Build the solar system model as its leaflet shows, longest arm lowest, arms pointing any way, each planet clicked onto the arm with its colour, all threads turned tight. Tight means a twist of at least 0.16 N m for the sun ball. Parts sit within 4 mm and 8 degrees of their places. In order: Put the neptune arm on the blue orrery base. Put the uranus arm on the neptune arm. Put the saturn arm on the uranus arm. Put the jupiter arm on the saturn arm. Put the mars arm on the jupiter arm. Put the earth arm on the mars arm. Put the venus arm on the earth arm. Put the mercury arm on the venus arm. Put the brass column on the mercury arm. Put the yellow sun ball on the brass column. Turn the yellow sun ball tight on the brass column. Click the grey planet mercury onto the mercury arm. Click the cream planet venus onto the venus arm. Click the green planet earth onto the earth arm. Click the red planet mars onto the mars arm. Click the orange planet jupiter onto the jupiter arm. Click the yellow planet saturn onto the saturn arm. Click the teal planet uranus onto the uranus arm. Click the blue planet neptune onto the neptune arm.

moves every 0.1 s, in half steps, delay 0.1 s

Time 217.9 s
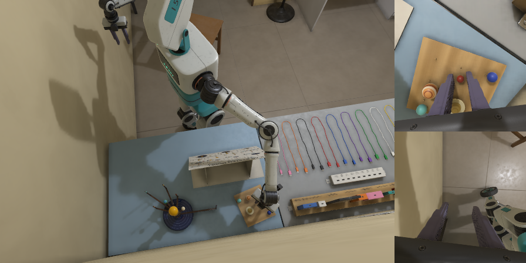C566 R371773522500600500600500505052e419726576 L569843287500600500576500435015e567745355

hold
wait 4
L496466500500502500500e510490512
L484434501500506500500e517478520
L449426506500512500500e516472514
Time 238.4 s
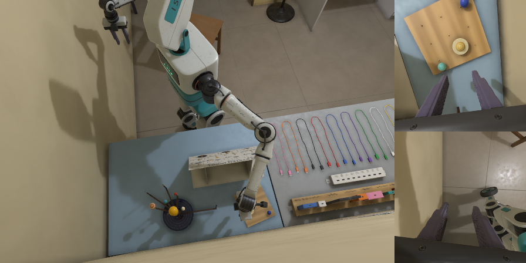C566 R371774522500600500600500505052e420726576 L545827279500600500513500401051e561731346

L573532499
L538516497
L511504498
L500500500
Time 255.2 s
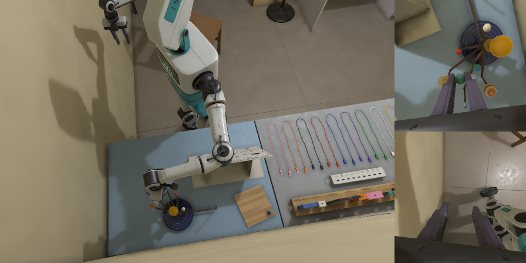C566 R371774522500600500600500505052e420725576 L437793298501600501493501400021e508729322

L385484505498502501500
L419510504
L458534501498502501500
L486530500
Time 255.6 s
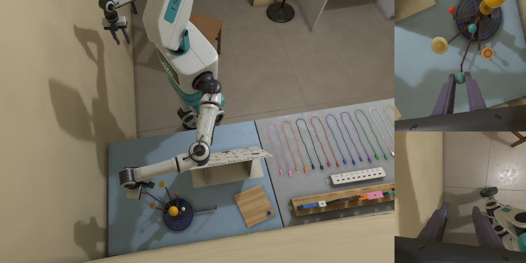C566 R371774522500600500600500505052e420725576 L419795299501600500492500400021e489729323

hold
hold
hold
L493518500
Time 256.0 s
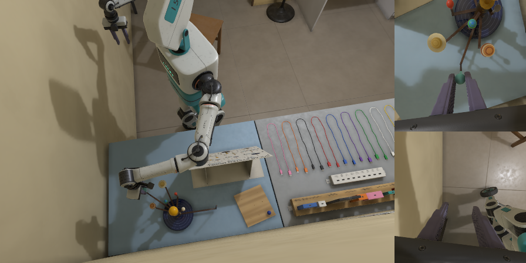C566 R371774522500600500600500505052e420725576 L418796299500600500492500400021e489730323

L486536500
L490538499
L496530500
L500522500
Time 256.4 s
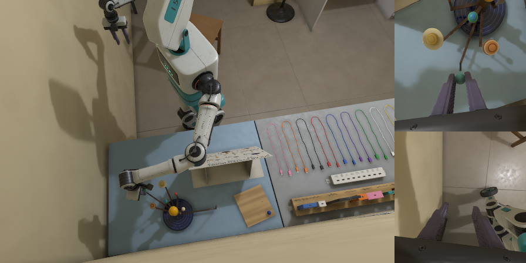C566 R371774522500600500600500505052e420725576 L416804299501600500492500400021e487733324

L500518500
L497516499497500499500
L495516503495500496500
L492516505496500493500
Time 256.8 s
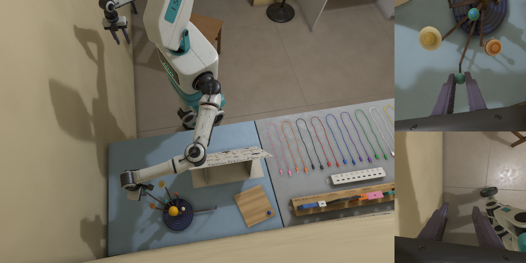C566 R371773522500600500600500505052e420725576 L416807299502600498492499400021e486734324

L493516504496500493500
L497510502
L498504501499500498500
hold
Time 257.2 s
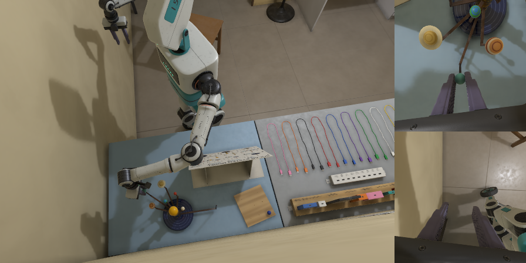C566 R371773522500600500600500505052e420725576 L415809300505600496492497400021e482735325

L500504500
L500506500
L497518502499500498500
L495528503497500495500
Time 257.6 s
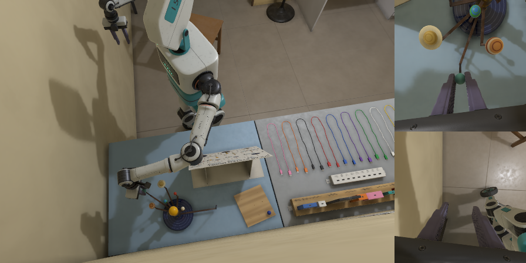C566 R371773522500600500600500505052e420725576 L414810300506600496492496400021e482735325

L496528505
hold
L504504500504502502500
L511486495506502506500
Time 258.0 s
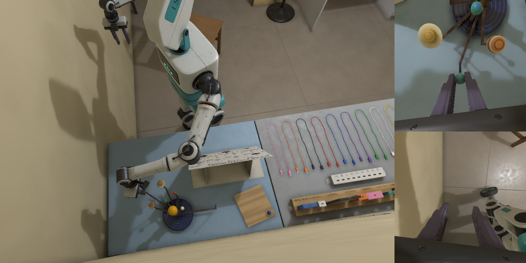C566 R371774523500600500600500505052e420725576 L414810300507600495492495400021e481735326

L510480494508500509500
L512478492509500511500
L508478495
L503480498
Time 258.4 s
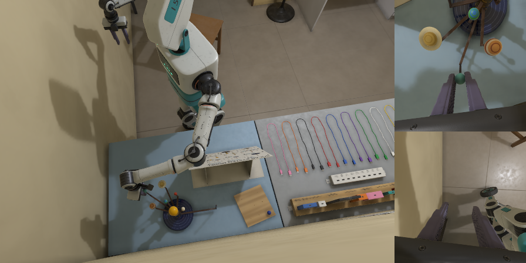C566 R371773522500600500600500505052e420725576 L416806299500600500491500400021e487734324

L500488500
hold
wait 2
L500498500
L500484500
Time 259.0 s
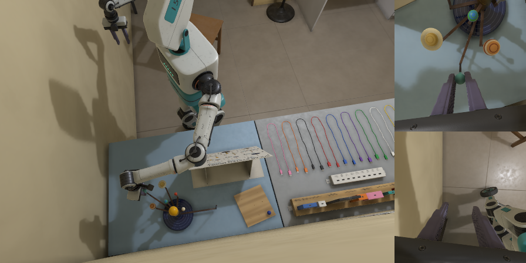C566 R371773522500600500600500505052e420725576 L416804299500600500491500400021e487733324

L503470501
L510464501
L513464499
L511478498
